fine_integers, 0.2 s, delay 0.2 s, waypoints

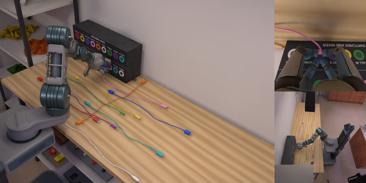R 703 101 78, 75 -1 -66, 48 71 52, 12, tips 0 -21 156, 21 0 156, 0 9 151, -10 0 151. Base. Camera -324 -940 1026, 63 48 -62, 64 -77 5
70314,10135,7831,8967,21481,3841,1175,0,-2127,15619,2055,0,15625,0,948,15093,-1039,0,15138,0,0,0

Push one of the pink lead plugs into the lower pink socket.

70639,10050,7798,8929,21548,3761,0,0,-889,14970,22,-100,14478,0,204,14639,-323,0,14661,-9,0,-8
